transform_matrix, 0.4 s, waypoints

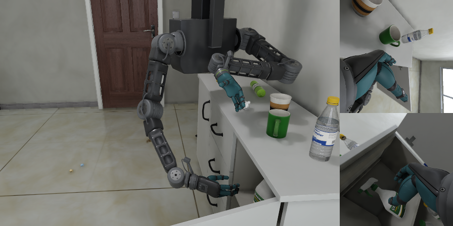R 533 -170 621, 5 99 -13, 100 -4 6, 56, tips 15 11 124, 24 82 125, 6 83 125, -10 40 66. L 447 -136 963, 75 -66 -11, -43 -60 68, 96, tips 15 12 123, 21 -106 124, 4 -107 125, -13 -107 122. Base. Camera 1210 -734 1281, -85 37 -38, 41 91 -1
right matrix: -0.050 0.998 0.048 0.533 0.135 -0.041 0.990 -0.170 0.990 0.057 -0.133 0.621; gripper: 0.056; thumb: 0.015 0.011 0.124; index: 0.024 0.082 0.125; middle: 0.006 0.083 0.125; ring: -0.010 0.040 0.066
left matrix: 0.509 -0.425 0.748 0.447 0.465 -0.595 -0.655 -0.136 0.724 0.682 -0.105 0.963; gripper: 0.096; thumb: 0.015 0.012 0.123; index: 0.021 -0.106 0.124; middle: 0.004 -0.107 0.125; ring: -0.013 -0.107 0.122
base: 0.000 0.000 0.000

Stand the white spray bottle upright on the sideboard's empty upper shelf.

right matrix: -0.049 0.998 0.047 0.528 0.132 -0.040 0.990 -0.185 0.990 0.055 -0.129 0.621; index: 0.024 0.083 0.125; middle: 0.006 0.084 0.125
left matrix: 0.509 -0.425 0.749 0.448 0.465 -0.596 -0.655 -0.136 0.724 0.681 -0.105 0.963
